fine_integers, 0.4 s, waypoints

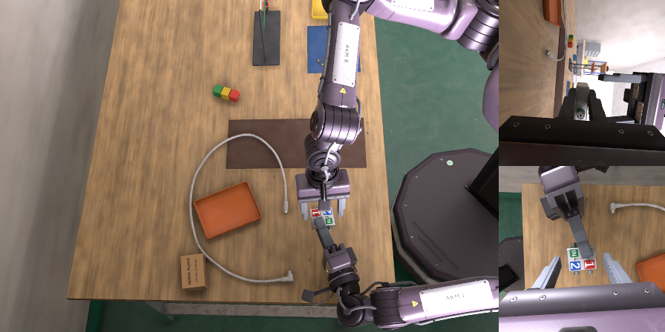R 557 -158 887, 14 23 -96, 85 -52 0, 69. L 572 -148 847, -29 -96 0, -1 0 100, 19. Camera 846 140 2024, -18 -39 -90, -80 59 -10
55720,-15762,88671,-26113,-14586,-3581,6904,57190,-14848,84664,15599,-2410,-2284,1906

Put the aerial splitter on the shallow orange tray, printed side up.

56211,-14836,85264,-25958,-14788,-3524,6805,57209,-14848,84652,15593,-2406,-2288,0
